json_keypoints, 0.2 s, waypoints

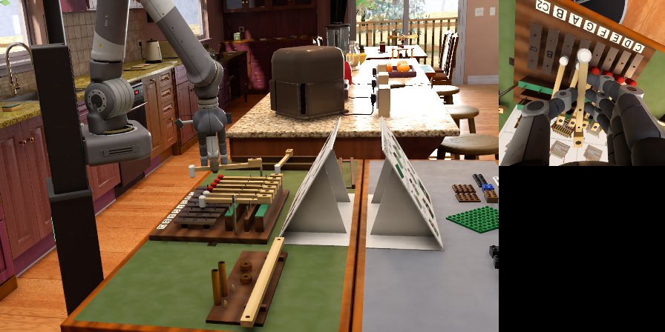R 318 -205 171, 5 6 -100, 30 95 7, 10, tips 0 -18 176, 30 16 178, 0 15 179, -30 15 179. Base. Camera -164 -1785 627, 34 90 -27, 93 -37 -6
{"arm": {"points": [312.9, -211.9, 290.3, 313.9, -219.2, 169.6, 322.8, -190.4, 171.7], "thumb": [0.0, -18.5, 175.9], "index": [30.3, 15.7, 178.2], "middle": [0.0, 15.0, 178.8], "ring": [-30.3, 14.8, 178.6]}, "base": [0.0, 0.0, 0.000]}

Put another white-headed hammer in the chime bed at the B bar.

{"arm": {"points": [299.8, -260.0, 280.6, 301.9, -262.7, 160.2, 310.3, -244.6, 161.6], "thumb": [0.0, -13.4, 174.3], "index": [30.3, 13.3, 177.5], "middle": [0.0, 11.8, 177.8], "ring": [-30.3, 13.4, 177.8]}}
